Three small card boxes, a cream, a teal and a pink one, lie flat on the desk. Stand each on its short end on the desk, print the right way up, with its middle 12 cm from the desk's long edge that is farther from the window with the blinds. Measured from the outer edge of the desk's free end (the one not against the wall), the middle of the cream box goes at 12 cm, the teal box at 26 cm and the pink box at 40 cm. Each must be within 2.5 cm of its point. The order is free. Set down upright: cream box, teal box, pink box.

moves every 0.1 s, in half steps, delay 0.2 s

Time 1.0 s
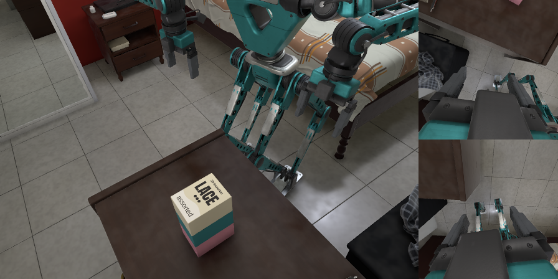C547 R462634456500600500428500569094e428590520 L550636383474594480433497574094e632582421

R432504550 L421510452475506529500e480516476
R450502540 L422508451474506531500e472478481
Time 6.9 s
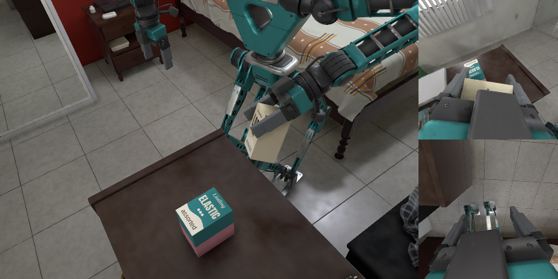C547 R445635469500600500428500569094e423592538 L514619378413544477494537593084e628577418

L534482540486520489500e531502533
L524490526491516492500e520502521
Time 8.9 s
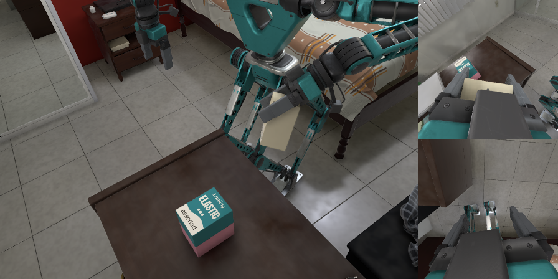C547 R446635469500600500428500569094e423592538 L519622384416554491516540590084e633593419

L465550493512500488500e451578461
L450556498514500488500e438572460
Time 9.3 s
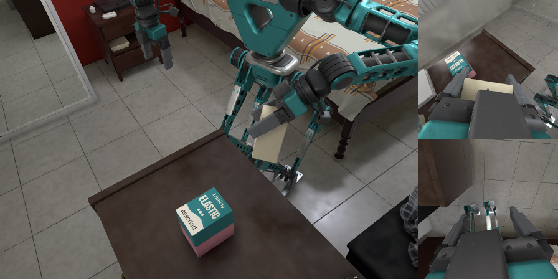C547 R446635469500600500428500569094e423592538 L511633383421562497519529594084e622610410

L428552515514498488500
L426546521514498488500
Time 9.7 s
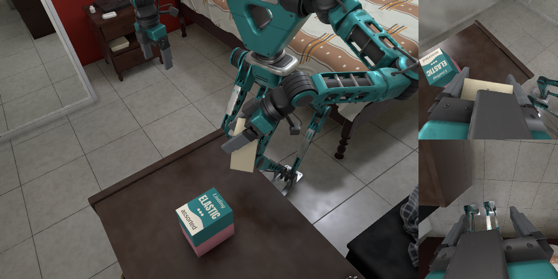C547 R446635469500600500428500569094e423592538 L495645386428569504521516597084e604622404

L435526531512500491500e423534496
L442520530510500492500e433526499
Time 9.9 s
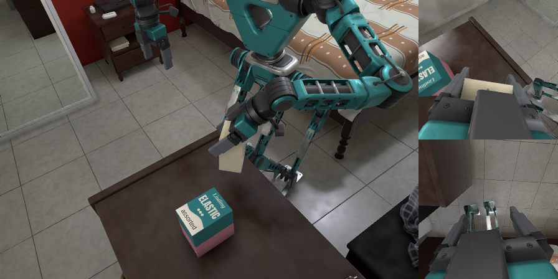C547 R446635469500600500428500569094e423592538 L487649389431572508522510597084e595626402

L448514527509500494500e441518501
L458510523506500494500e450512502
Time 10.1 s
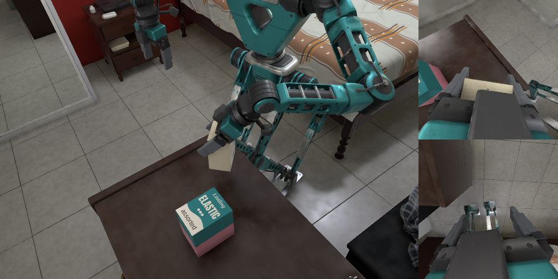C547 R446635469500600500428500569094e423592538 L480651393433574511522505597084e587629402

L470506519505500496500e463510503
L480504514504498498500
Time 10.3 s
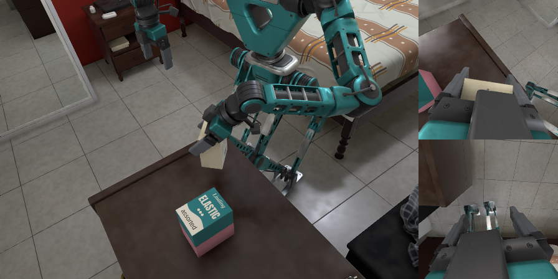C547 R446635469500600500428500569094e423592538 L475652396435575513522502598084e581631403

L490502505
hold
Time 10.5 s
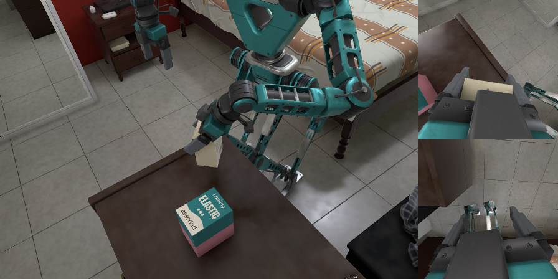C547 R446635469500600500428500569094e423592538 L473653397436575514521500598084e578632403

hold
L502510501
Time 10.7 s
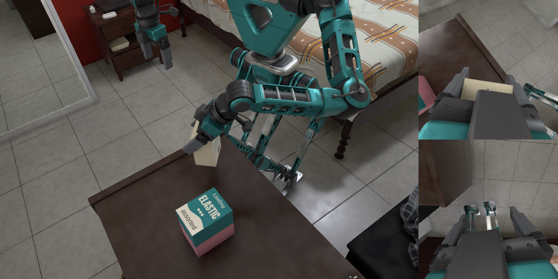C547 R446635469500600500428500569094e423592538 L472653397436575514521500598084e577632403

L502524501
L500534500
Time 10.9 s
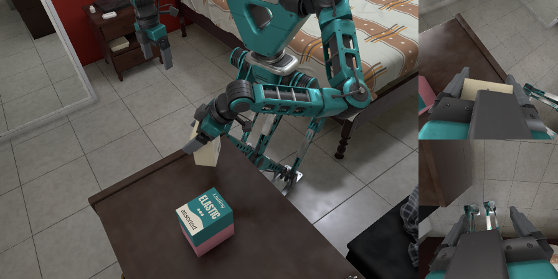C547 R446635469500600500428500569094e423592538 L472654397436575514521500598084e578632403

L501536498
L500538500
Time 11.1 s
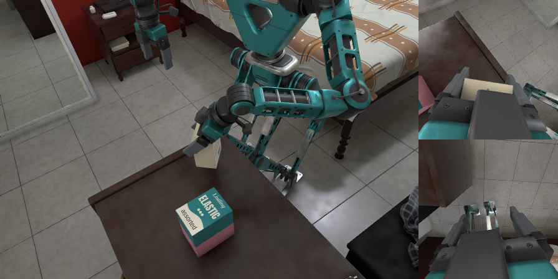C547 R446635469500600500428500569094e423592538 L472658397435575514521500598084e578634404

L500536500
L502530501
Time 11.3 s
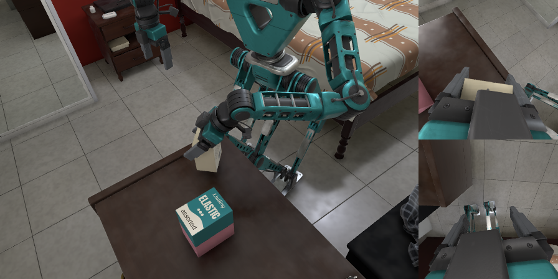C547 R446635469500600500428500569094e423592538 L472662397435575514521500598084e579635405

L502524501
L500516500
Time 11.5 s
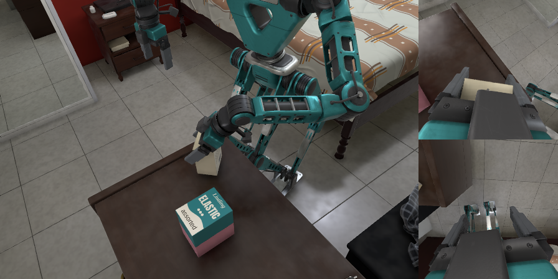C547 R446635469500600500428500569094e423592538 L473666397435575514521500598084e579637405

L500510500
L500504500
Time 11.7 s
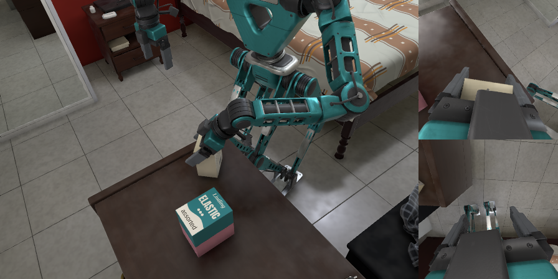C547 R446635469500600500428500569094e423592538 L473668397436575514521500598084e579637406

hold
hold
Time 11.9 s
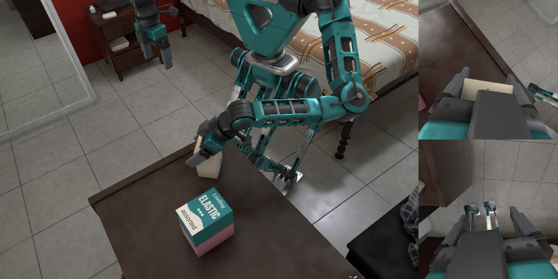C547 R446635469500600500428500569094e423592538 L473668397435575514521500598084e579637406

L500502500500500500510
hold
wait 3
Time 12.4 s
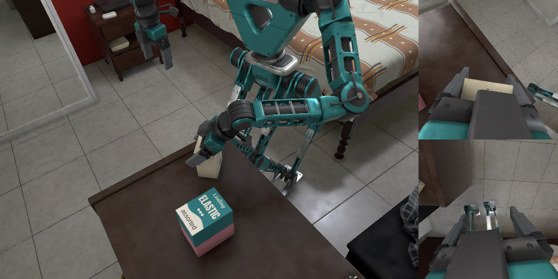C547 R446635469500600500428500569094e423592538 L473668397435575514521500598089e579637406

hold
hold
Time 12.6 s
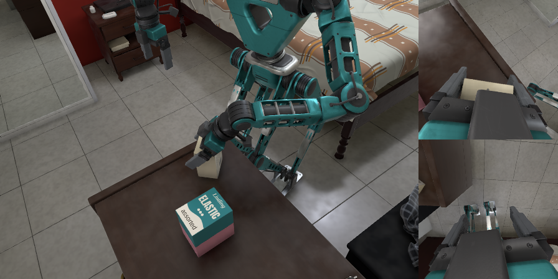C547 R446635469500600500428500569094e423592538 L473668397435575514521500598094e579638406

hold
L508490498500498500500
L518480494500492500500
L534462490500486500500
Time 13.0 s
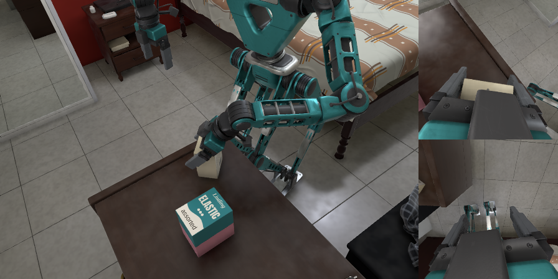C547 R445635469500600500428500569094e423592538 L473667397435575513521500598094e580637406

L548448487501482498500
L546448481501480498500
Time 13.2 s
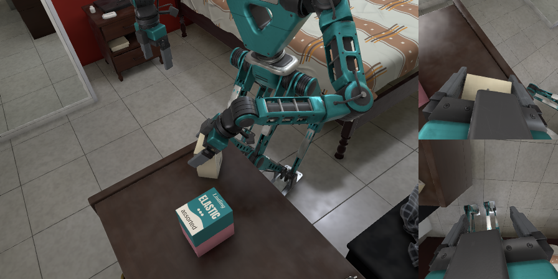C547 R445635469500600500428500569094e423592538 L477664396435575510515500599094e584636405

L536456482500480500500e529496502
L532460482500480500500e504546524
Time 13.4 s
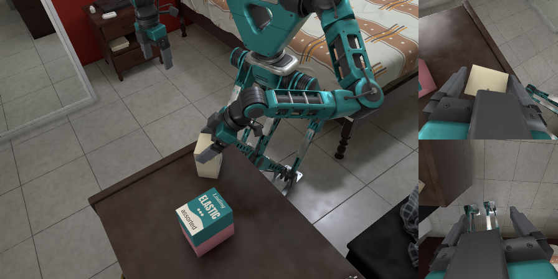C547 R446635469500600500428500569094e423592538 L482657394435575505507500600094e589633404

L536460463500476500500e475578541
L541458436501468498500e458572542
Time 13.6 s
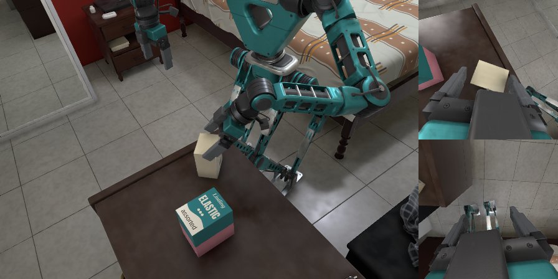C547 R446635469500600500428500569094e423592538 L486653392434575500500500600094e590637406

L537466415501464498500e450546528
L523482404501464498500e450520514
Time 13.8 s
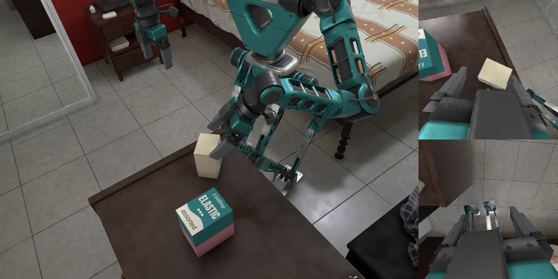C547 R446635469500600500428500569094e423592538 L491647383435575490484500599094e585645411

L510494399501464498500e450504502
L501500398499464497500e450494498
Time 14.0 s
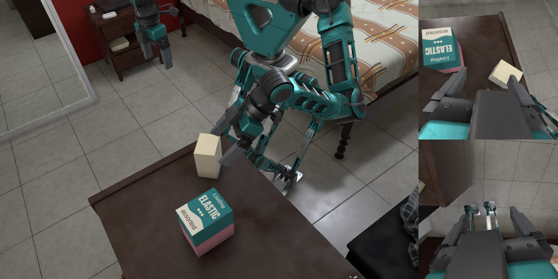C547 R446635469500600500428500569094e423592538 L493645375437576484474499597094e580647413

L497506405499468497500e455488494
L494506414498474499500e464482490
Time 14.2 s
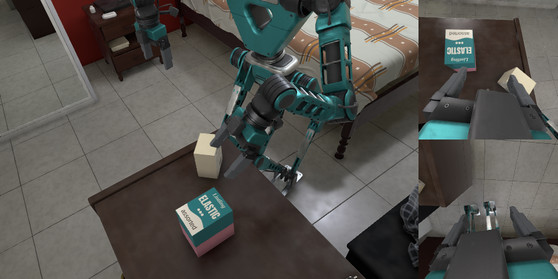C547 R446635469500600500428500569094e423592538 L494645364440576475461499592094e575647412

L496506434498480499500e473484491
L497504458500488500500e481488496
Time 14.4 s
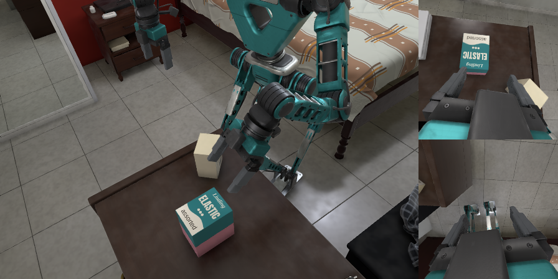C547 R446635469500600500428500569094e423592538 L493646354443577469452500588094e571645411

L496502479500494500500
hold
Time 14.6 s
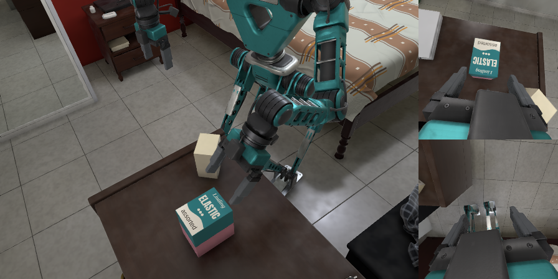C547 R446635469500600500428500569094e423592538 L493646349445577467448499585094e569643410

L498500499
hold
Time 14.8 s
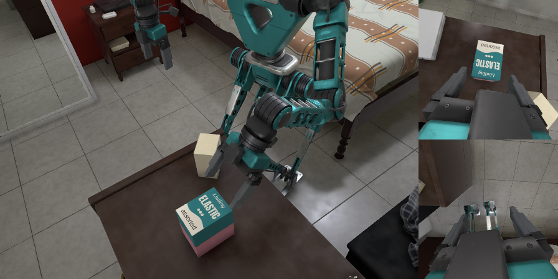C547 R446635469500600500428500569094e423592538 L493646348446577466447500585094e568643410

hold
L495506497
L488516493
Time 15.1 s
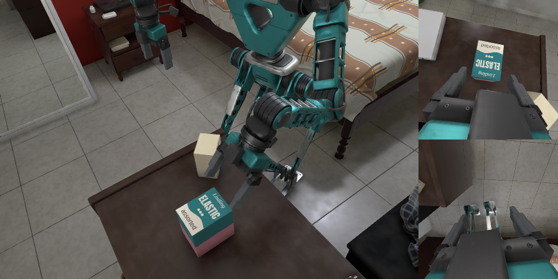C547 R446635469500600500428500569094e423592538 L493646348446577466447500585094e568643410

L479528488
L473540483
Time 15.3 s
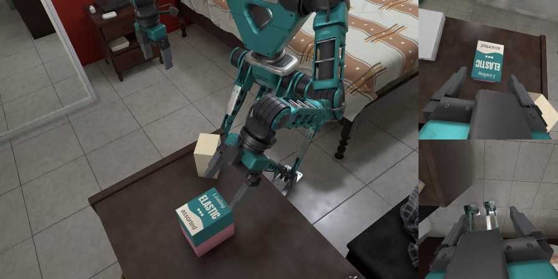C547 R446635469500600500428500569094e423592538 L491649347446577466447500585094e567643411

L468546480
L469546479
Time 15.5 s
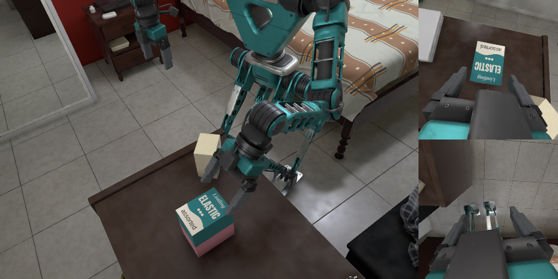C547 R446635469500600500428500569094e423592538 L489652345446577466447500585094e565643411

L469542481
L475536483
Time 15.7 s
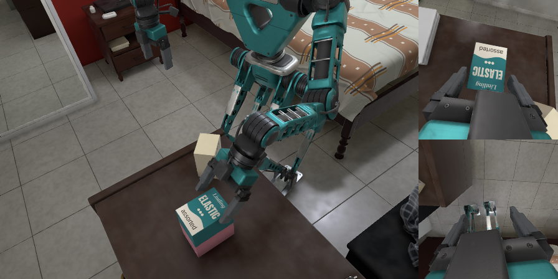C547 R446635469500600500428500569094e423592538 L485658343446577466447500585094e562642411

L481528489
L488516493
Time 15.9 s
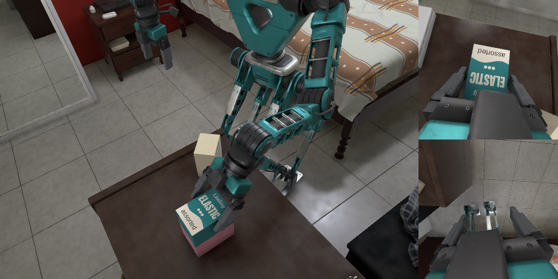C547 R446635469500600500428500569094e423592538 L482663341446577466447500585094e559642412

L493508496
L498504499500498500500
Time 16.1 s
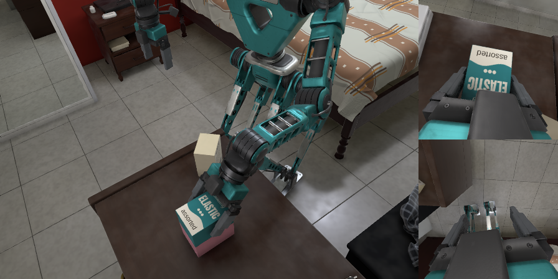C547 R446635469500600500428500569094e423592538 L481664340446577466447500585094e558641412

L500500500
hold
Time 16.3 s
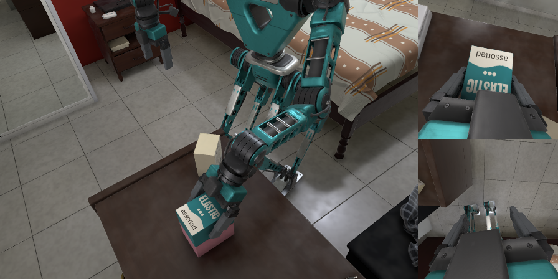C547 R446635469500600500428500569094e423592538 L480664340446577466446500584094e558641412

L500500500500500500497
hold
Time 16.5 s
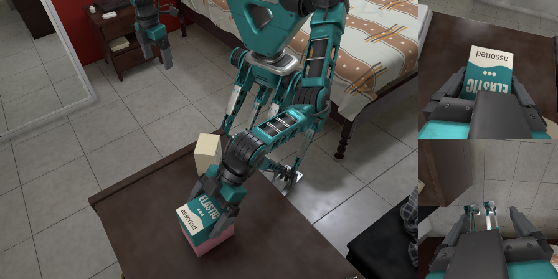C547 R446635469500600500428500569094e423592538 L480664340446577466446500584094e558641412

hold
L500500500500500500497
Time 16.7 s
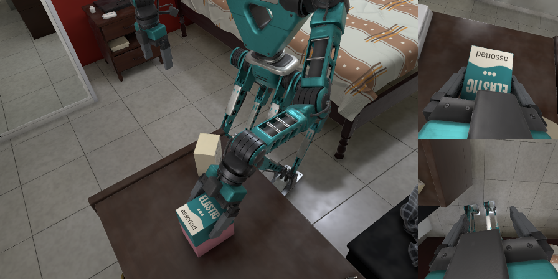C547 R446635469500600500428500569094e423592538 L480664340446577466446500584091e558641412

hold
L500500500500500500497
